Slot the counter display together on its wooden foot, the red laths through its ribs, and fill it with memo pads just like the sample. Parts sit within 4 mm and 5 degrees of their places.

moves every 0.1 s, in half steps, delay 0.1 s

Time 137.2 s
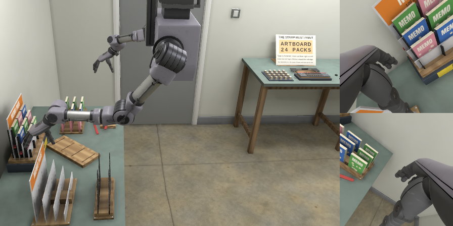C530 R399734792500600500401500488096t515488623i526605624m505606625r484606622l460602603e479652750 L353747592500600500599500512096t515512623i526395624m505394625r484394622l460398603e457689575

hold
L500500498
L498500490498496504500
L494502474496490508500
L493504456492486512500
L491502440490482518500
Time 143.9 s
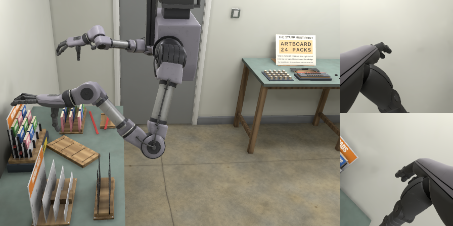C530 R362679712455588517413461471096t515488623i526605624m505606625r484606622l460602603e479669740 L384666514447581473585551485096t515538607i529368604m505366605r481367602l455375581e489693521

R507438398500494518500
R507450416500494514500
R505466440500496510500
R502480468502498506500
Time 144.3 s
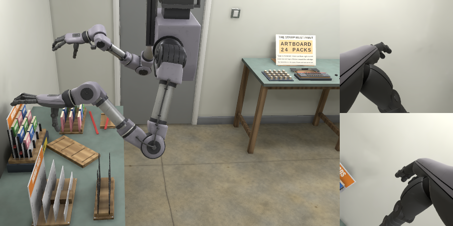C530 R363667692444582515419451467096t515488623i526605624m505606625r484606622l460602603e470690714 L384665513447580473585551485096t515538607i529368604m505366605r481367602l455375581e489693521

L500500500
hold
hold
hold
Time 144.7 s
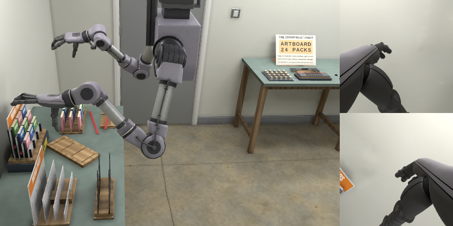C530 R363665690443580515420449467096t515488623i526605624m505606625r484606622l460602603e467693706 L384665514447581473585551485096t515538607i529368604m505366605r481367602l455375581e490693521

B499499495
B497496482
B494493466
B492490452
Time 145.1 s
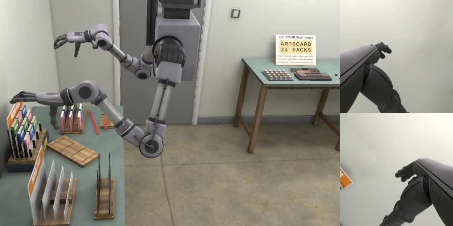C530 R367665696443580517419449469096t515488623i526605624m505606625r484606622l460602603e470693708 L381665519446581475584551482096t515538607i529368604m505366605r481367602l455375581e488693522

B490488441
B489487434
R500500500 B488486430
B488486431
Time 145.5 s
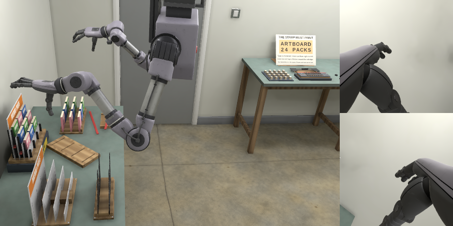C530 R387665726447581527415449485096t515488623i526605624m505606625r484606622l460602603e489693718 L369665549443581485580550467096t515538607i529368604m505366605r481367602l455375581e476693532

R500500500500500500500 B489487437
B491489445
L500498500500500500500 B493491456
B495494472
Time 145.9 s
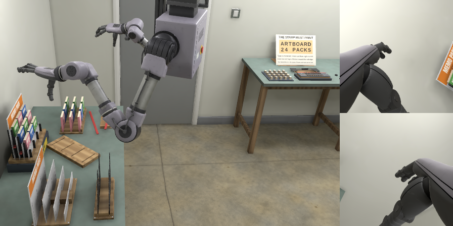C530 R413665751453581536414449500096t515488623i526605624m505606625r484606622l460602603e514693726 L363666582441581495573550453096t515538607i529368604m505366605r481367602l455375581e464693546

L499500498 B498498488
B499498491
B499495480
B498491464
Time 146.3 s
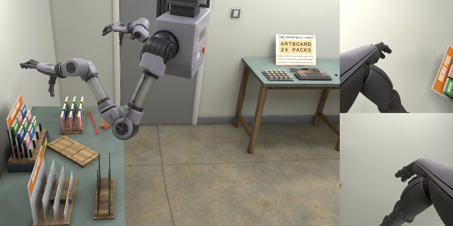C530 R421665757455581538414449505096t515488623i526605624m505606625r484606622l460602603e521693727 L362665590441581498570550450096t515538607i529368604m505366606r481367602l455375581e461693550

B497487450
B496484439
B495482431
B495482430
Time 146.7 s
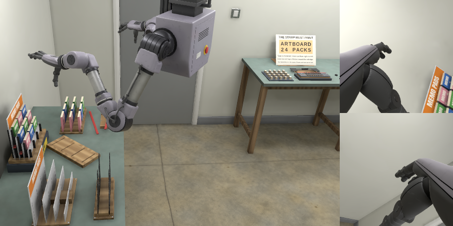C530 R446665776461581545416449518096t515488623i526605624m505606625r484606622l460602603e538693730 L362666621441581508561550439096t515538607i529368604m505366606r481367602l455375581e453693564

B495483432
B495485438
B496487447
B497489459
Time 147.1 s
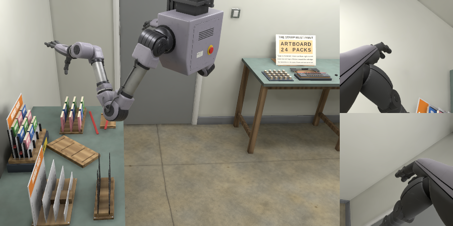C530 R481665794471580552421449534096t515488623i526605624m505606625r484606622l460602603e563693730 L368666658444581519548550428096t515538607i529368604m505366606r481367602l455375581e446693585

B499494476
L499498499 B500498491
hold
hold
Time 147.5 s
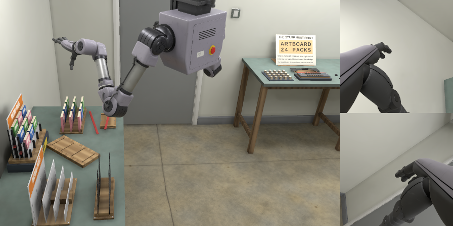C530 R493665798474580553423449539096t515488623i526605624m505606625r484606622l460602603e573693729 L371665669445581522544550425096t515538607i529368604m505366606r481367602l455375581e444693594

hold
hold
R500502500 L500502500
R500510500e500510500 L500510500e500510500
R500524500e500524500 L500524500e499524502
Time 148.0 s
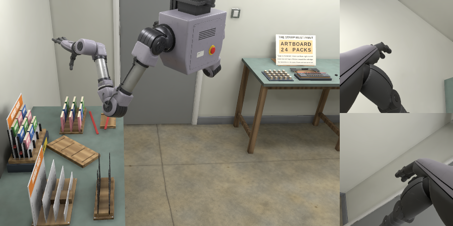C530 R492665798474580554423449539096t515488623i526605624m505606625r484606622l460602603e572693729 L371666669445581523544550425096t515538607i529368604m505366606r481367602l455375581e444693593

R500538500e500538500 L500538500e500538500
R500548500e503544497 L500548500e504544498
R500554500e504546493 L500554500e507546498
R500546500e501542496 L500546500e503542500
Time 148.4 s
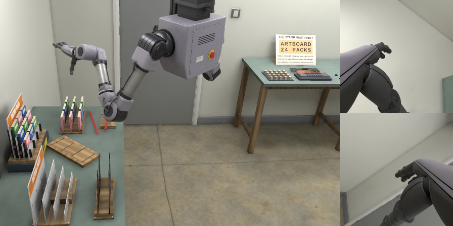C530 R492673798474580553423449539096t515488623i526605624m505606625r484606622l460602603e572701728 L371673669445581523544550425096t515538607i529368604m505366606r481367602l455375581e445700593

R500540500e500540500 L500540500e500540500
R500540500e500540500 L500540500e500540500
R500540500e500540500 L500540500e500540500
R500540500e500540500 L500540500e500540500
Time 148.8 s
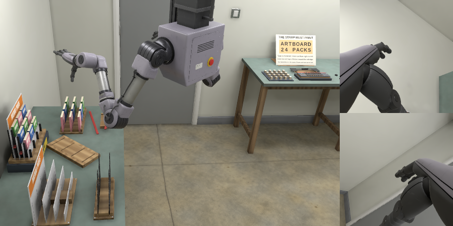C530 R492683798474580554423449539096t515488623i526605624m505606625r484606622l460602603e573710728 L371683669445581523544550425096t515538607i529368604m505366606r481367602l455375581e445709593

R500540500e500540500 L500540500e500540500
R500532500e498538506 L500532500e496538502
R500518500e497530510 L500518500e489530504
hold
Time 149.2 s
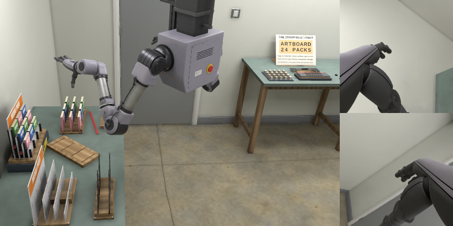C530 R492691798474581553423449539096t515488623i526605624m505606625r484606622l460602603e572718728 L371691669445581523544550425096t515538607i529368604m505366606r481367602l455375581e445718593

hold
hold
hold
L500502500
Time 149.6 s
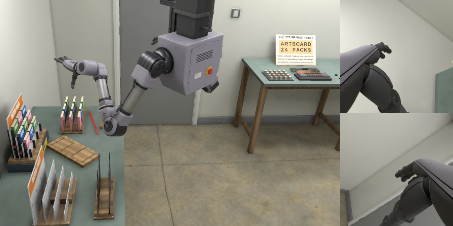C530 R492692798474580554423449539096t515488623i526605624m505606625r484606622l460602603e572720729 L371692669445581523544550425096t515538607i529368604m505366606r481367602l455375581e444720593

E507500
E529499
E561499
E595498
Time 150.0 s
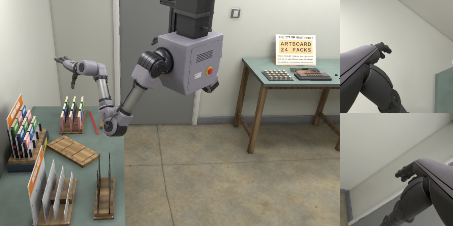C530 R492692798474581553423449539096t515488623i526605624m505606625r484606622l460602603e572720729 L371692669445581523544550425096t515538607i529368604m505366606r481367602l455375581e444720593

E622497
E638497
E638497
E626497
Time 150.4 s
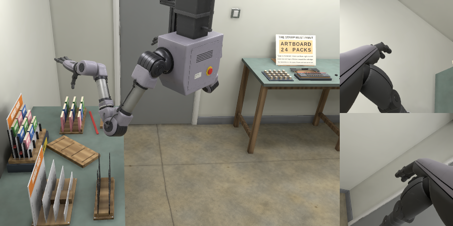C530 R492692798474581553423449539096t515488623i526605624m505606625r484606622l460602603e572720729 L371692669445581523544550425096t515538607i529368604m505366606r481367602l455375581e444720593

E601497
E566498
hold
hold
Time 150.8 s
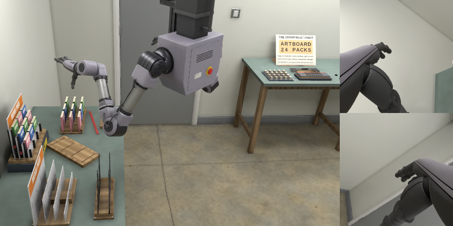C530 R492692798474581553423449539096t515488623i526605624m505606625r484606622l460602603e572720729 L371692669445581523544550425096t515538607i529368604m505366606r481367602l455375581e444720593

hold
hold
hold
hold
L501518496501490496500
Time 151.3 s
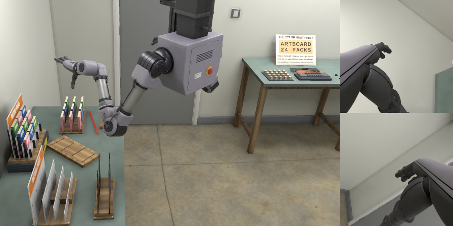C530 R492692798474581553423449539096t515488623i526605624m505606625r484606622l460602603e572720729 L371692669445581523544550425096t515538607i529368604m505366606r481367602l455375581e444720593

L500542490503478492500
R502500500 L499572484504462487500
L498596475505450481500
L498608473508444479500
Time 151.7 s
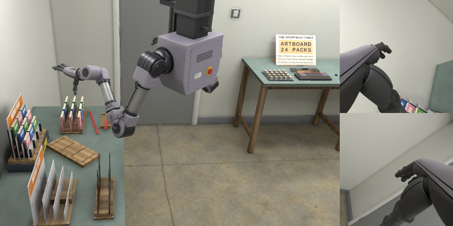C530 R492692798474581554423449539096t515488623i526605624m505606625r484606622l460602603e572720729 L370703666448584514562548438096t515538607i529368604m505366606r481367602l455375581e453725600

L499614471507440481500
L499616471507438481500
L499616471507438481500
L499616469507440481500
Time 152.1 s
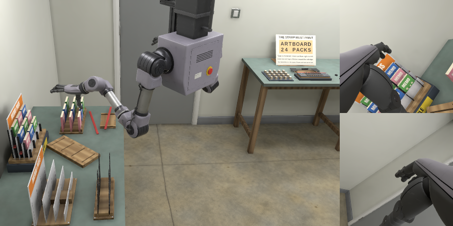C530 R492692798474580554423449539096t515488623i526605624m505606625r484606622l460602603e572720729 L371728659459591499589539475096t515538607i529368604m505366606r481367602l455375581e469729609

L501616470509440481500
L503614472511440482500
L503616472511440482500
L507616471511440482500
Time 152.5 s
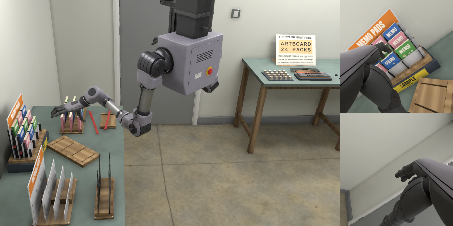C530 R492692798474580554423449539096t515488623i526605624m505606625r484606622l460602603e572720729 L371753652476597492595526520096t515538607i529368604m505366606r481367602l455375581e472730614

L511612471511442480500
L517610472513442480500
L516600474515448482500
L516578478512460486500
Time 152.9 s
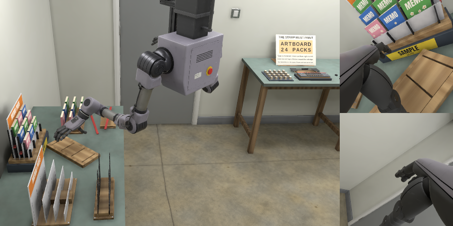C530 R492692798474580554423449539096t515488623i526605624m505606625r484606622l460602603e572720729 L375778646493600495579508561096t515538607i529368604m505366606r481367602l455375581e467728618

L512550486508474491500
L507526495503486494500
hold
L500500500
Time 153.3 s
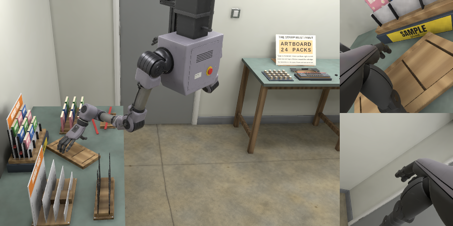C530 R492692798474580554423449539096t515488623i526605624m505606625r484606622l460602603e572720729 L377788644500600500567500574096t515538607i529368604m505366606r481367602l455375581e463727619

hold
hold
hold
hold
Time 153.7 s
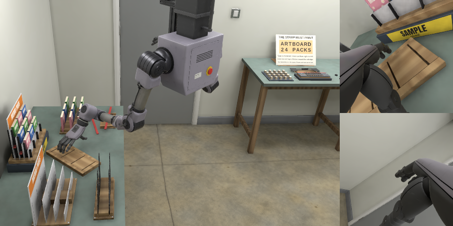C530 R492692798474581553423449539096t515488623i526605624m505606625r484606622l460602603e572720729 L378788644500600499568500574096t515538607i529368604m505366606r481367602l455375581e463727619

hold
L500500498
L503500482500502500500
L509500461
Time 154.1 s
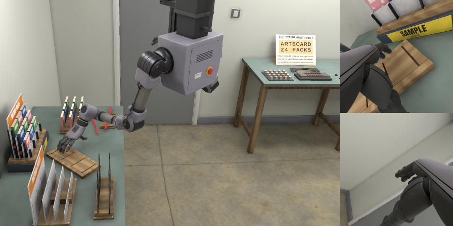C530 R492692798474580554423449539096t515488623i526605624m505606625r484606622l460602603e572720729 L378788643500600500568500574096t515538607i529368604m505366606r481367602l455375581e463727619

L518500430500504500500
L521498410500506500500
L519498422
L512498449500502500500
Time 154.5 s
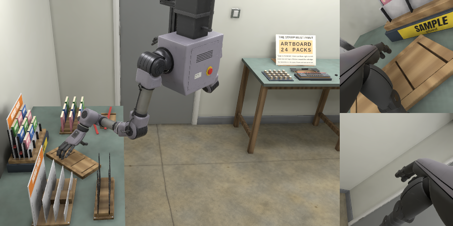C530 R492692798474581553423449539096t515488623i526605624m505606625r484606622l460602603e572720729 L381788628500600499570500571096t515538607i529368604m505366606r481367602l455375581e468729606

L506500477500502500500
hold
hold
hold
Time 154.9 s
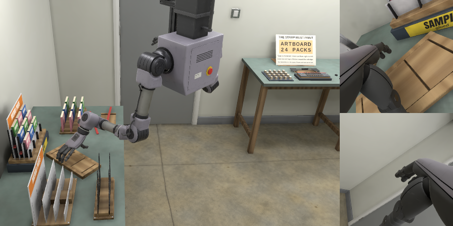C530 R492692798474581553423449539096t515488623i526605624m505606625r484606622l460602603e572720729 L382788623500600500571500570096t515538607i529368604m505366606r481367602l455375581e470729598

L498512502
L498524502502500500500
L498534502
L500540502500502500500
